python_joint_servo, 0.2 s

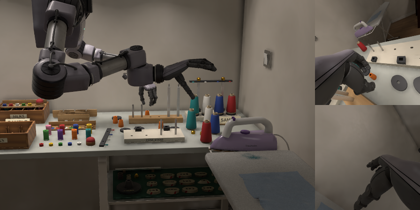R joints -15 57 134 154 44 -111, 506 -353 419, 80 -19 -57, 58 4 81, 96, tips 15 -12 123, 26 105 124, 5 106 125, -16 106 122, -40 102 103. L joints -17 49 101 78 -50 -50, 380 423 142, 5 -5 -100, -71 70 -7, 38, tips 15 -20 124, 23 -73 125, 5 -73 125, -11 -40 66, -27 -38 59. Torso joints 714. Base. Camera 213 -1674 704, 10 96 -26, 99 -10 1
right.servo_j([-0.259, 0.997, 2.341, 2.681, 0.769, -1.940])
right.gripper.move(0.096)
right.move_thumb(0.015, -0.012, 0.123)
right.move_index(0.026, 0.105, 0.124)
right.move_middle(0.005, 0.106, 0.125)
right.move_ring(-0.016, 0.106, 0.122)
right.move_little(-0.040, 0.102, 0.103)
left.servo_j([-0.297, 0.862, 1.761, 1.365, -0.866, -0.880])
left.gripper.move(0.038)
left.move_thumb(0.015, -0.020, 0.124)
left.move_index(0.023, -0.073, 0.125)
left.move_middle(0.005, -0.073, 0.125)
left.move_ring(-0.011, -0.040, 0.066)
left.move_little(-0.027, -0.038, 0.059)
torso.move(0.714)
base.move(0.000, 0.000, 0.000)

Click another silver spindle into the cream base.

right.servo_j([-0.259, 0.997, 2.341, 2.679, 0.771, -1.940])
left.servo_j([-0.321, 0.978, 1.647, 1.589, -0.819, -1.046])
left.move_ring(-0.012, -0.040, 0.065)
